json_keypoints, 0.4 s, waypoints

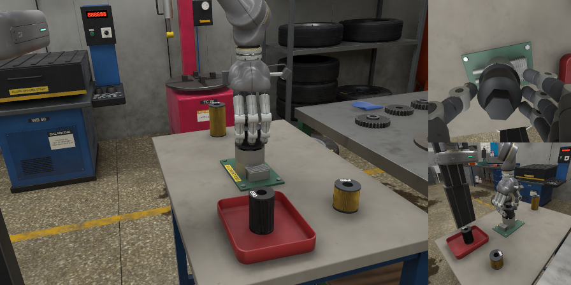R 615 88 123, 0 0 -100, -9 -100 0, 70, tips 0 -48 176, 30 44 178, 0 45 178, -30 45 178. Camera 438 -731 429, 10 92 -38, 99 -12 -5
{"arm": {"points": [615.4, 88.1, 242.8, 619.5, 132.7, 122.7, 611.1, 42.9, 123.0], "thumb": [0.0, -48.0, 176.0], "index": [30.3, 44.4, 177.5], "middle": [0.0, 45.5, 178.3], "ring": [-30.3, 44.6, 177.6]}}

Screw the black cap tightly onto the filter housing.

{"arm": {"points": [616.2, 86.7, 243.5, 584.7, 119.7, 123.8, 646.1, 54.2, 123.2], "thumb": [0.0, -47.5, 176.0], "index": [30.3, 44.7, 177.6], "middle": [0.0, 45.1, 178.3], "ring": [-30.3, 44.5, 177.6]}}
